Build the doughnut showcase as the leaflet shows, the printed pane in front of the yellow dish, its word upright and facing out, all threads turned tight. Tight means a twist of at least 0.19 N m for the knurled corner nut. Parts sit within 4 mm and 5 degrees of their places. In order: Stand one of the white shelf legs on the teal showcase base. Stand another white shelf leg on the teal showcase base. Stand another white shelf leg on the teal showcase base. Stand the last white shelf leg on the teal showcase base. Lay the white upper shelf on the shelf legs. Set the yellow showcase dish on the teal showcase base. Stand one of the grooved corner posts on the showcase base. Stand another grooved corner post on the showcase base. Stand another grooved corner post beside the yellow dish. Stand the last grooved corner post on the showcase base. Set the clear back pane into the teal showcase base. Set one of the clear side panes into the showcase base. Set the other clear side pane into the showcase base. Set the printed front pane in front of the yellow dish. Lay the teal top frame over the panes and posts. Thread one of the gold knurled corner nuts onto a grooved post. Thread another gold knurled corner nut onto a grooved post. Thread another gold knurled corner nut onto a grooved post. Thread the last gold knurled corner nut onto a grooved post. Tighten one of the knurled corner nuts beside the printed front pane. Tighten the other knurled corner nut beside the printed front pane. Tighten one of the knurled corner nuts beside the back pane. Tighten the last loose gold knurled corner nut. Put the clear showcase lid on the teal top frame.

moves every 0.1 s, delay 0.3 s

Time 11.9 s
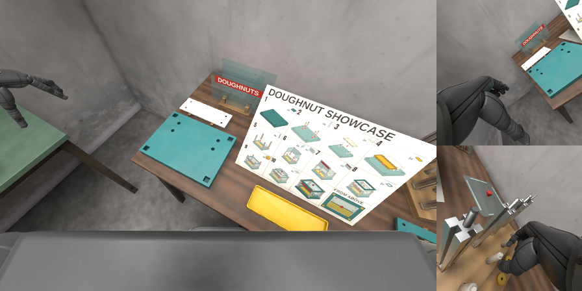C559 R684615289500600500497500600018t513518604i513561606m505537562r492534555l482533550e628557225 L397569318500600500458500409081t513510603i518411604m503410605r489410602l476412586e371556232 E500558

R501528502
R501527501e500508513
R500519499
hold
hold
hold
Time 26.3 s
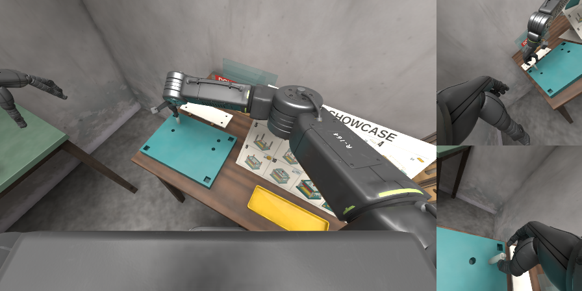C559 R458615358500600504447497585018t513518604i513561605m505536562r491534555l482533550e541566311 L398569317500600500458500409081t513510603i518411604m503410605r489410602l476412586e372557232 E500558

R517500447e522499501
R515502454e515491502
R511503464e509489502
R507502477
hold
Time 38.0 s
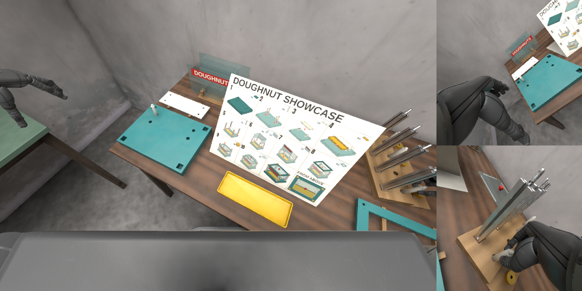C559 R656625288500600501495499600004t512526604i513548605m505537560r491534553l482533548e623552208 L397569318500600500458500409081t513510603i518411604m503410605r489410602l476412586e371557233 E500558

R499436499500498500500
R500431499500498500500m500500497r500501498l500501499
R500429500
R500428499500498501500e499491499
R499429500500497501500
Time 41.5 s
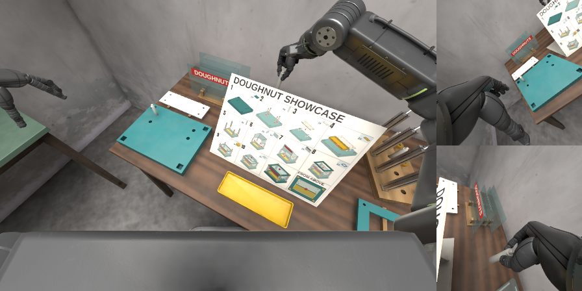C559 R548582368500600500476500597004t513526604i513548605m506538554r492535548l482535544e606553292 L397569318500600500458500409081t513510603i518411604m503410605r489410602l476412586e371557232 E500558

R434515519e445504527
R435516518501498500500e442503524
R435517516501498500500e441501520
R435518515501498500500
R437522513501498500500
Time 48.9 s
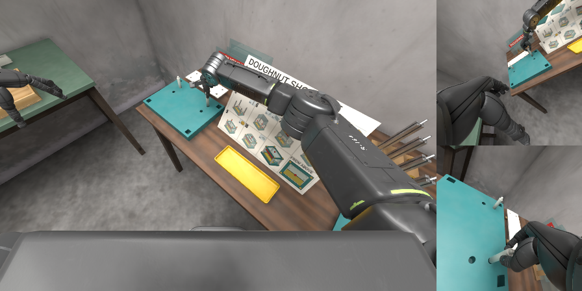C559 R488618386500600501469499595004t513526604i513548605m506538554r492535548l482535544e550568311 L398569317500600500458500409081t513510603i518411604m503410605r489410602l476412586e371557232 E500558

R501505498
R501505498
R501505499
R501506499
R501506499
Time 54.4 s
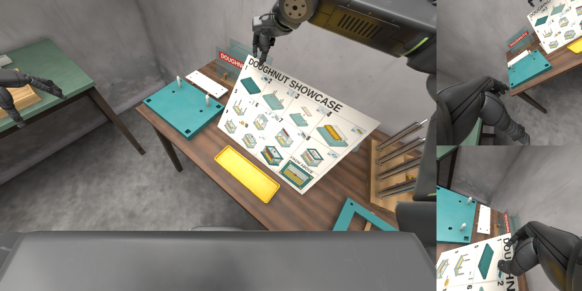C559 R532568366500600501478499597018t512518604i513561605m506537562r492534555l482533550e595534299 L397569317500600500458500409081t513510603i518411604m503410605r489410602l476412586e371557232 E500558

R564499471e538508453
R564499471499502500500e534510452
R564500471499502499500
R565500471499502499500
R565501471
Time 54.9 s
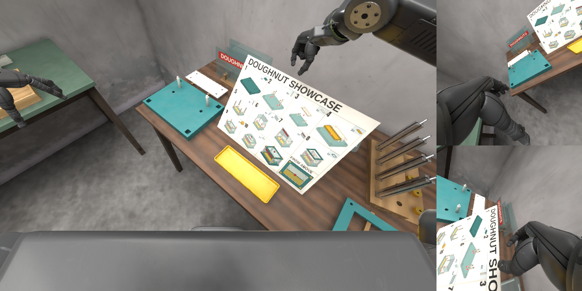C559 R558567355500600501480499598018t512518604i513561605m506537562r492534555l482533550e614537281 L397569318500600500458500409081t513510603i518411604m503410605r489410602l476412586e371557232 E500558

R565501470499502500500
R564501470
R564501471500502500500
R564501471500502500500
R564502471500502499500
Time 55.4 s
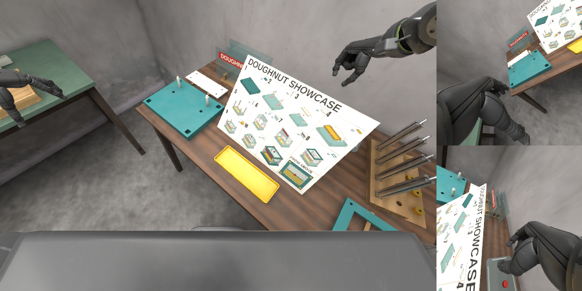C559 R584568344500600500483500599018t512518604i513561605m506537562r492534555l482533550e626542261 L397569318500600500458500409081t513510603i518411604m503410605r489410602l476412586e371557232 E500558

R563502471500502499500
R563502471499502499500
R563503471499502500500
R563503471499502500500
R563504471500503500500e497507475
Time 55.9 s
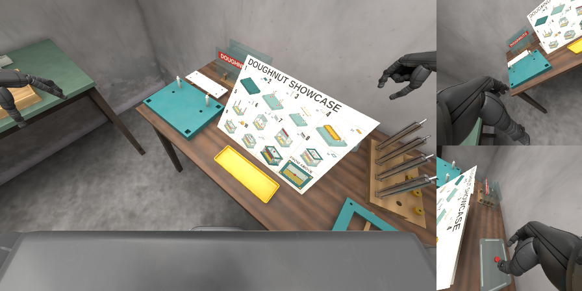C559 R610569332500600501485499599018t512518604i513561605m506537562r492534555l482533550e629547241 L397569318500600500458500409081t513510603i518411604m503410605r489410602l476412586e371557232 E500558

R563504471e498508479
R563505471500502499500e498508484
R562506471500502499500e498506487
R562509471e499500489
R559513472500502499500
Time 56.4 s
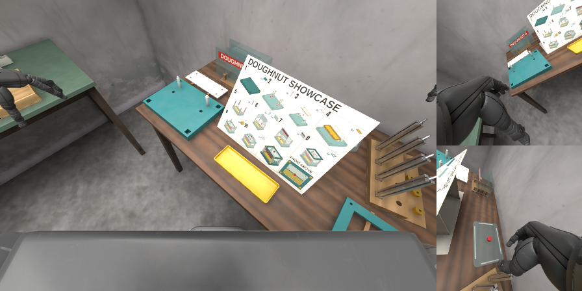C559 R635570321500600500488500599018t512518604i513561605m506537562r492534555l482533550e629549230 L397569318500600500458500409081t513510603i518411604m503410605r489410602l476412586e371557233 E500558

R550525476500503499500
R537537482
R522552489499503499500
R510560495
R503565498500502500500
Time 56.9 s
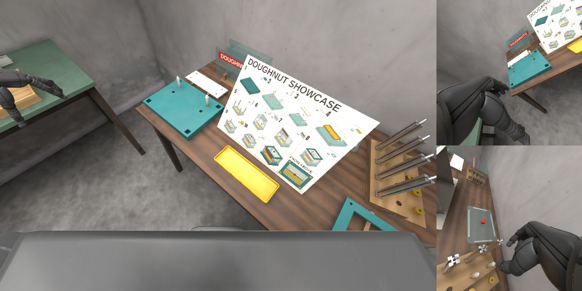C559 R657575311500600500491500600018t512518604i513561605m506537562r492534555l482533550e628550225 L397569318500600500458500409081t513510603i518411604m503410605r489410602l476412586e371557233 E500558

R500563499500502500500
R500553498
R499540498
R499524498
R499511499
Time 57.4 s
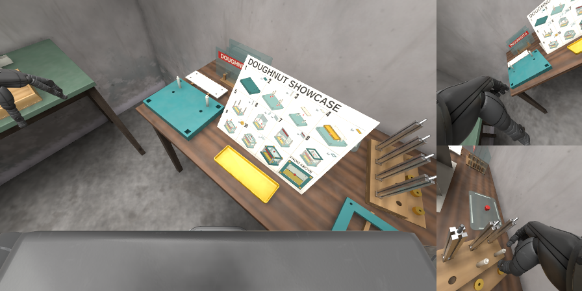C559 R663601309500600499494501600018t512518604i513561605m506537562r492534555l482533550e628551223 L397569318500600500458500409081t513510603i518411604m503410605r489410602l476412586e371557233 E500558

hold
hold
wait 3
R499499500
R498499500
hold
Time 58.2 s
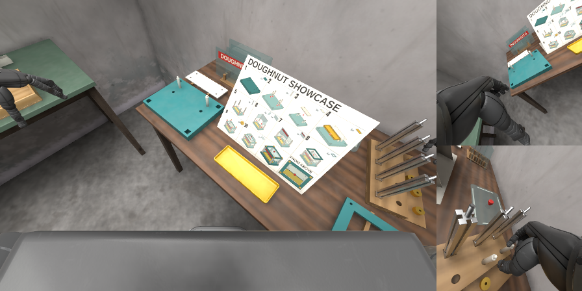C559 R663609309500600499494501600018t512518604i513561605m506537562r492534555l482533550e628552224 L397569318500600500458500409081t513510603i518411604m503410605r489410602l476412586e371557233 E500558

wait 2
L500499499
R500495499e500498499 L500495499e500495500
R500488499e500491499 L500488499e500488500
R500479499e500484499 L499480499e500481500
R499471499e500478498 L499471499e500475502
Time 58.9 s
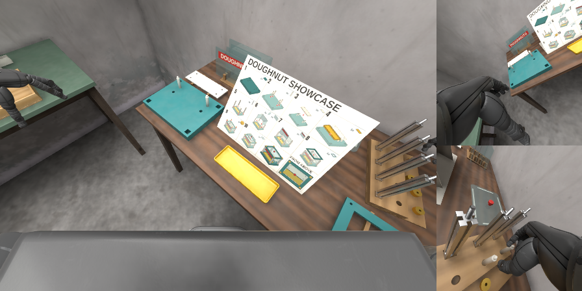C559 R663609309500600499494501600018t512518604i513561605m506537562r492534555l482533550e628552224 L397569318500600500458500409081t513510603i518411604m503410605r489410602l476412586e371557233 E500558

R499470499e500476498 L499470499e500474502
R499472499e500476499 L500473499e500475501
R500475499e500476500 L500475499e500476500
R500475499e500475500 L500475499e500475500
R500475499e500475500 L499476499e500476500
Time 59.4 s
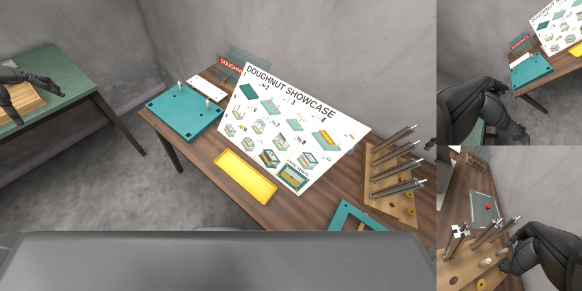C559 R663607309500600500494500600018t512518604i513561605m506537562r492534555l482533550e628553224 L397567318500600500458500409081t513510603i518411604m503410605r489410602l476412586e371557233 E500558

R500476500e500476500 L499477499e500477500
R499478499e500478500 L499479499e500479500
R499478499e500479500 L500478499e500479500
R500477499e500478499 L500478499e501477499
R500475499e500475500 L500476499e500475499
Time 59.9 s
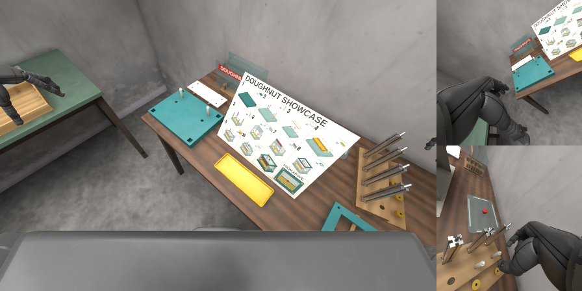C559 R663607309500600500494500600018t512518604i513561605m506537562r492534555l482533550e628553224 L397567318500600500458500409081t513510603i518411604m503410605r489410602l476412586e371557233 E500558

R500477499e500475500 L499477499e500476499
R499483499e500477501 L499483499e500480498
hold
hold
hold
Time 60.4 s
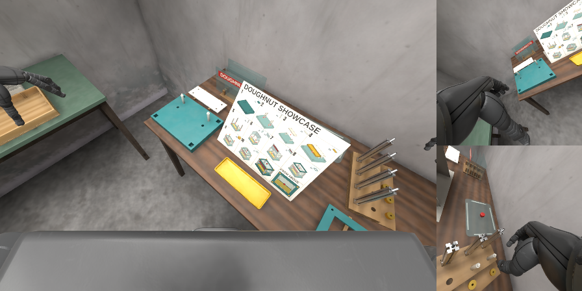C559 R663607309500600500494500600018t512518604i513561605m506537562r492534555l482533550e628553224 L397567318500600500458500409081t513510603i518411604m503410605r489410602l476412586e371557233 E500558

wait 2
Re499507499
Re498515498
R500499499e498520499 L500499498
Re497522499
Re497524501
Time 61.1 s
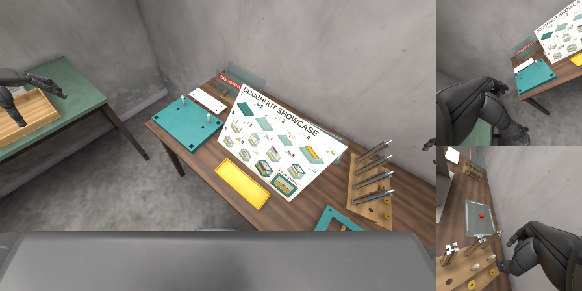C559 R663609309500600499494501600018t512518604i513561605m506537562r492534555l482533550e628552224 L397568318500600500458500409081t513510603i518411604m503410605r489410602l476412586e371556233 E500558

Re495526500
Re495526502
R499501499e494527503
R499513500e495523504
R500529500500501500500e496518504
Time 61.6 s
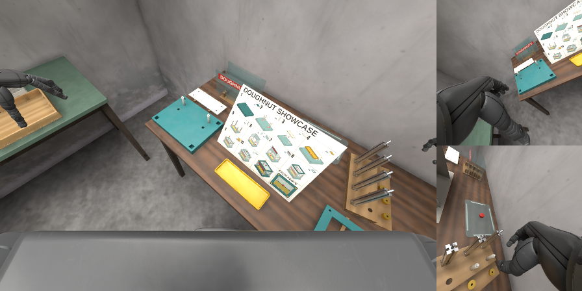C559 R663609309500600499494501600018t512518604i513561605m506537562r492534555l482533550e627562224 L397569318500600500458500409081t513510603i518411604m503410605r489410602l476412586e371556232 E500558

R500547500e496515504
R500557500501501500500
R501555499e494519506
R501547498e485542510
R500539499e481548513
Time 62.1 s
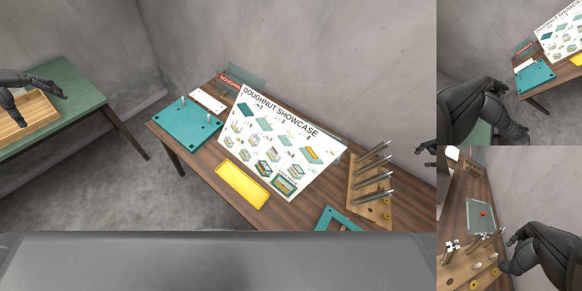C559 R663614309500600499495501600018t512518604i513561605m506537562r492534555l482533550e625571225 L397569318500600500458500409081t513510603i518411604m503410605r489410602l476412586e371556232 E500558

R499536500e478548516
R498534501e481537517
R498531501e483529516
R498522500
hold
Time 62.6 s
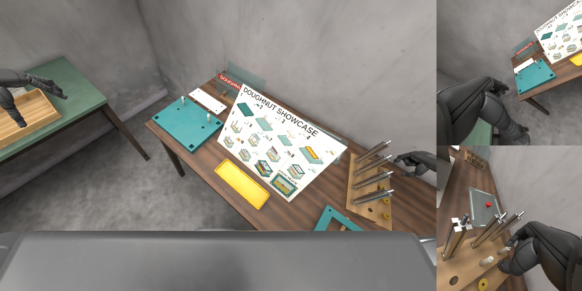C559 R663636309500600500496500600018t512518604i513561605m506537562r492534555l482533550e620585230 L397569318500600500458500409081t513510603i518411604m503410605r489410602l476412586e371556232 E500558

R500503499
hold
hold
hold
hold
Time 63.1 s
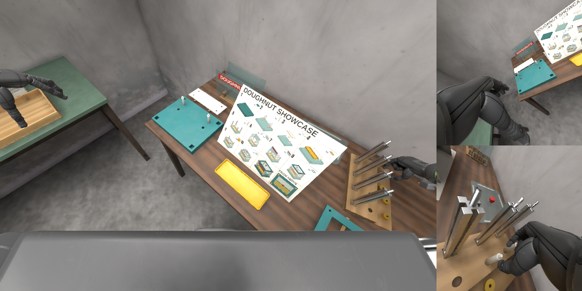C559 R663645309500600500495500600018t512518604i513561605m506537562r492534555l482533550e615592234 L397569318500600500458500409081t513510603i518411604m503410605r489410602l476412586e371556232 E500558

R500509499e496506504
R499514498e494509505
R499513498
hold
hold
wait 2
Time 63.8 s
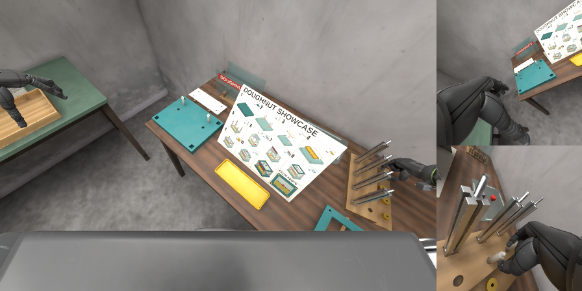C559 R663648309500600500496500600018t512518604i513561605m506537562r492534555l482533550e614594235 L397569318500600500458500409081t513510603i518411604m503410605r489410602l476412586e371556232 E500558

R500502499 L499502499
R500508499e499509499 L499508499e500509501
R500515499e500516499 L500515499e500517501
R500519499e500521499 L500519499e500521501
R500515499e500517499 L500515499e500517501
Re500509499
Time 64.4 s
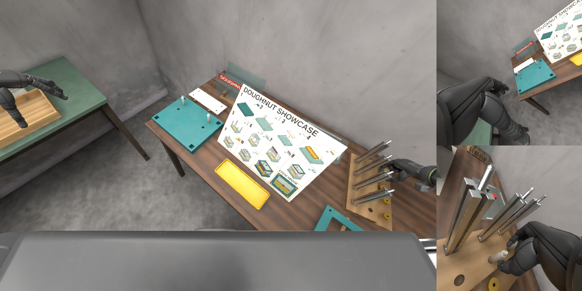C559 R663649309500600500495500600018t512518604i513561605m506537562r492534555l482533550e614595235 L397569318500600500458500409081t513510603i518411604m503410605r489410602l476412586e371557232 E500558

hold
hold
hold
Rt500504501i500495500
hold
Rt500504500i500495500
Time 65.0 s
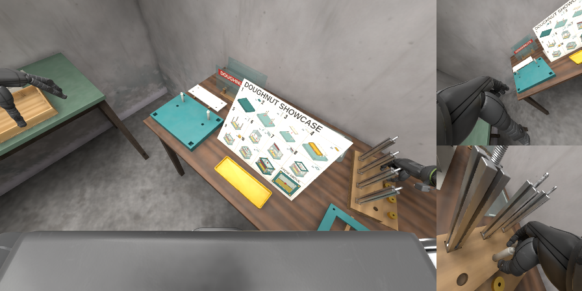C559 R663648309500600500496500600018t512518604i513561605m506537562r492534555l482533550e614594235 L397569318500600500458500409081t513510603i518411604m503410605r489410602l476412586e371556233 E500558

Rt500505500i500494500
Rt500505500i500495500
Ri500494500
Rt500505500i501494500
Rt500505500i501494500
Rt500502499i500497499
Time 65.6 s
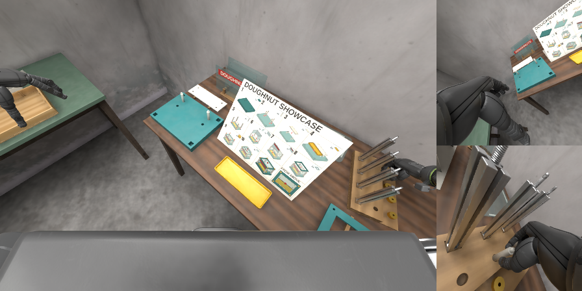C559 R663648309500600500496500600009t513523605i513554606m506537562r492534555l482533550e614594235 L397569318500600500458500409081t513510603i518411604m503410605r489410602l476412586e371557232 E500558

Rt501506498i501493498r500500499l500500499
Rt501508497i501492497m500500497r500500497l500500498
Rt501510497i501491497l501500498
R500495499l501500498
R499486499t501509498m500500497r500500498l501500498
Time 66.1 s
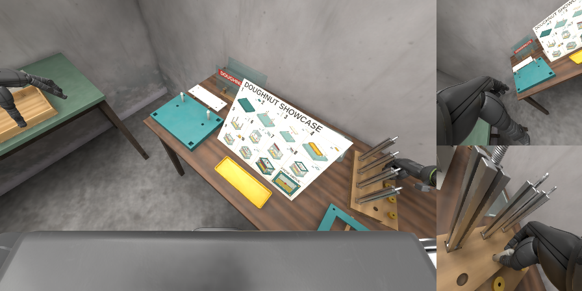C559 R663648309500600500495500600004t512526605i513549606m506537562r492534555l482533550e614594235 L397569318500600500458500409081t513510603i518411604m503410605r489410602l476412586e371557232 E500558

R500474499r500500498l500500498
R500462499
R500450498500501500500m500500497r500500498l500500498e513477484
R500440498e519464479
R499433498500502500500e522454478
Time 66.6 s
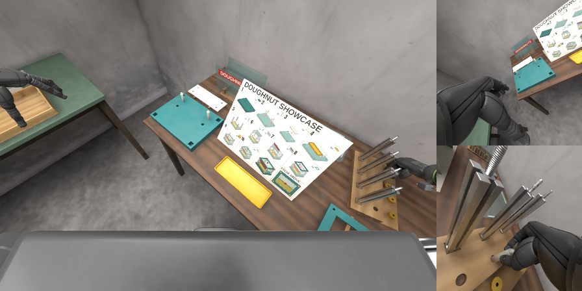C559 R663645309500600500496500600003t512527605i513549606m506537557r492534551l483533547e615593234 L397569318500600500458500409081t513510603i518411604m503410605r489410602l476412586e371557232 E500558

R498430499e521453483
R498428500r500501499l500501499e517456488
R498428500500501501500e514458492
R499427500500502501500e512459495
R499427500e510460498
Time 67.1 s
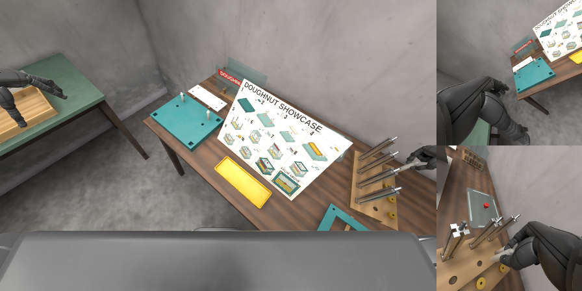C559 R663622308501600500498500600003t512527605i513549606m506537555r492534550l482533545e622580226 L397569318500600500458500409081t513510603i518411604m503410605r489410602l476412586e371557232 E500558

R495430501500502500500e509461500
R486436504e506466499
R472448508500501500500e504471497
R455463514500501500500e502477495
R442477518500502500500e501484496
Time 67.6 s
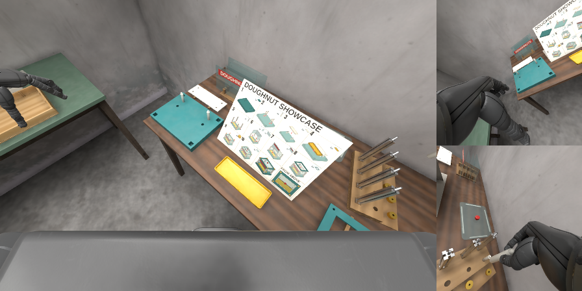C559 R663593309501600501500499600003t512527605i513549606m506537554r492535549l482534544e627564224 L397569318500600500458500409081t513510603i518411604m503410605r489410602l476412586e371557232 E500558

R435487521
R433492522500502501500
R432494522
R432495521500502501500
R432496521
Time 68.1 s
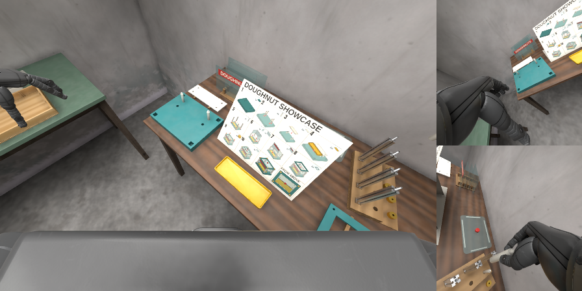C559 R645578315502600500502500600003t512527605i513549606m506537554r492535549l482534544e628555222 L397569318500600500458500409081t513510603i518411604m503410605r489410602l476412586e371557233 E500558

R432497521
R432497522501501501500
R432498522501502501500
R432498521
R432499521
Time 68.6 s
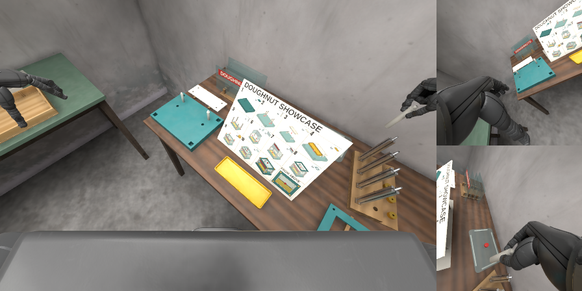C559 R618576324501600500505500600003t512527605i513549606m506537554r492535549l482534544e629551229 L397569318500600500458500409081t513510603i518411604m503410605r489410602l476412586e371557232 E500558

R432499521500501501500
R432500521500502501500e489482557
R432500521e484478560
R432500521501502500500
R432500521e473473561
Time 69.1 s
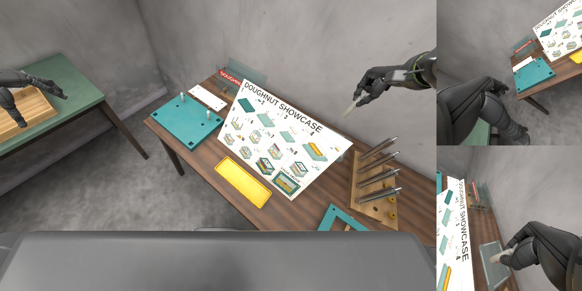C559 R590575333501600500507500600003t512527605i513549606m506537554r492535549l482534544e629546247 L397569318500600500458500409081t513510603i518411604m503410605r489410602l476412586e371557232 E500558

R432501521501502500500e466468560
R432501521e458459557
R433502521500502501500e451455553
R433502521e444453548
R434503521e440463545
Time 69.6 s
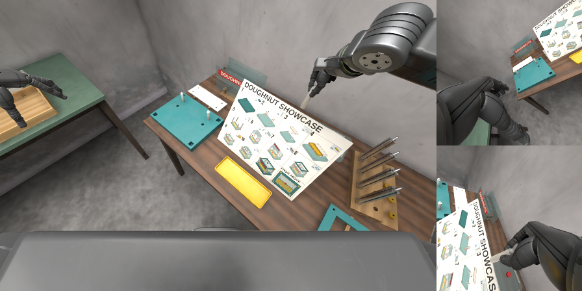C559 R562576342501600500510500600003t512527605i513549606m506537554r492535549l482534544e620536272 L397569318500600500458500409081t513510603i518411604m503410605r489410602l476412586e371557232 E500558

R434503521501502500500e436470541
R434504521e433477537
R433504521501502500500e432485534
R433506521e433495531
R433507521501501501500t502509497r499501499l500501500e433505529
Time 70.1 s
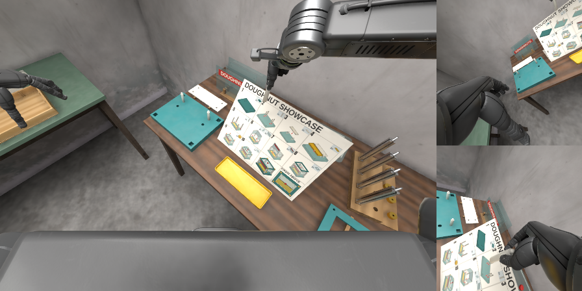C559 R534577351501600500512500599003t512527605i513549606m506537554r492535549l482534544e598519292 L397569318500600500458500409081t513510603i518411604m503410605r489410602l476412586e371557232 E500558

R434509521501501501500e434511525
R435513521501502501500e433517522
R444524518e440523518
R462541512501502501500
R481556506
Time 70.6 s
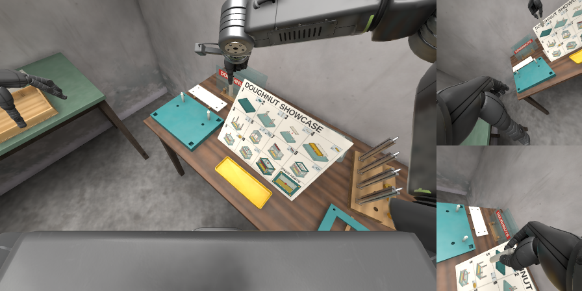C559 R507580360502600500514500599003t513527604i513549606m506537554r491536548l482534544e570517305 L397569317500600500458500409081t513510603i518411604m503410605r489410602l476412586e371557232 E500558

R495566502501502501500
R501570500
R502571499
R502571499500501501500e495555507
R502570499500502501500e492555505
